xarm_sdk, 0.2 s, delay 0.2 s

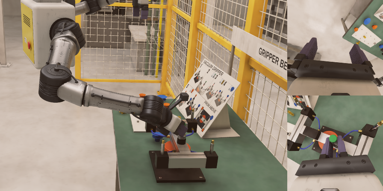R 294 -721 176, 78 13 -61, 17 -99 0, 17. L 596 245 429, 0 0 -100, 0 -100 0, 94. Camera -401 -1733 740, 44 83 -34, 89 -45 6
right.set_servo_cartesian([294.4, -721.2, 176.4, 179.8, -52.5, 9.8])
right.set_gripper_position(153)
left.set_servo_cartesian([596.2, 245.0, 428.7, 180.0, 0.0, 0.0])
left.set_gripper_position(850)

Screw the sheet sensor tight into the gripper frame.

right.set_servo_cartesian([294.4, -721.1, 176.8, 179.9, -52.4, 9.9])
right.set_gripper_position(322)
left.set_servo_cartesian([596.3, 244.9, 428.7, 180.0, 0.0, 0.1])
